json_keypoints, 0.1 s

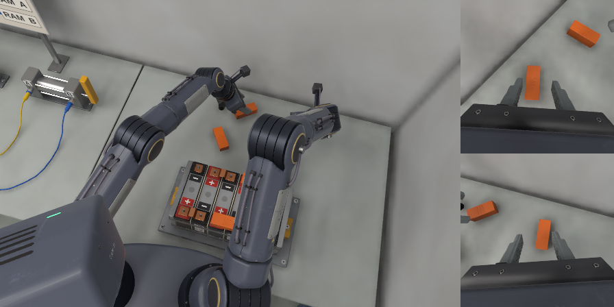R 625 -365 106, 51 11 -85, 20 -98 -1, 52. L 679 -178 76, 25 -49 -84, -89 -46 0, 52. Base. Camera -4 -156 1099, 43 1 -90, 10 -99 4
{"right": {"points": [563.8, -378.9, 207.8, 617.9, -329.9, 106.0, 632.7, -400.5, 105.4]}, "left": {"points": [649.2, -119.3, 175.9, 646.8, -194.4, 75.6, 711.0, -161.6, 75.4]}, "base": [0.0, 0.0, 0.000]}

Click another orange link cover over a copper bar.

{"right": {"points": [577.5, -378.4, 178.3, 638.5, -338.6, 76.3, 642.6, -410.6, 76.3]}, "left": {"points": [660.0, -128.6, 162.4, 660.3, -205.2, 63.2, 723.6, -170.6, 63.0]}}
